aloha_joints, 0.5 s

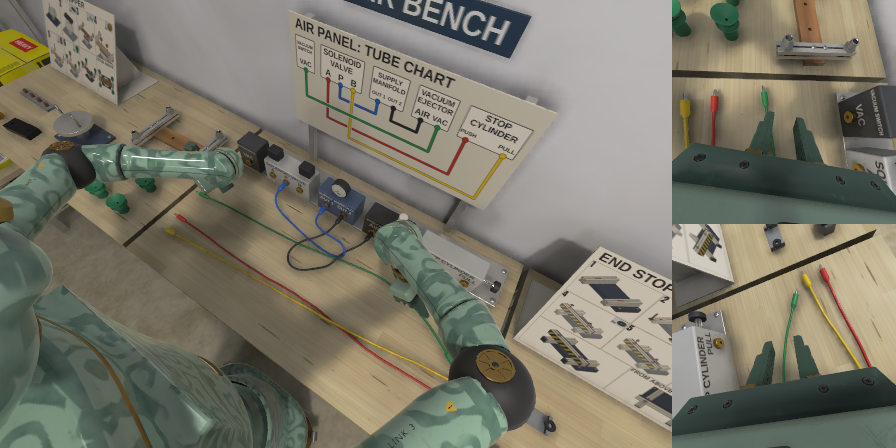R joints 95 30 -114 84 113 -118 13, 512 -305 113, -2 -58 -81, -99 11 -5, 28. L joints 69 45 -81 97 89 -132 -5, 502 355 101, 17 58 -80, 97 -24 4, 28. Torso joints 383. Base. Camera 193 -231 811, 46 27 -85, 56 -83 4
[1.206, 0.787, -1.413, 1.701, 1.547, -2.303, -0.080, 0.26, 1.653, 0.530, -1.995, 1.459, 1.969, -2.054, 0.221, 0.25, 0.383, 0.000, 0.000, 0.000]

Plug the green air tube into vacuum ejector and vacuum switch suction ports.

[1.216, 0.734, -1.458, 1.500, 1.737, -2.390, 0.194, 0.26, 1.572, 0.572, -2.020, 1.178, 2.125, -2.036, 0.294, 0.25, 0.383, 0.000, 0.000, 0.000]
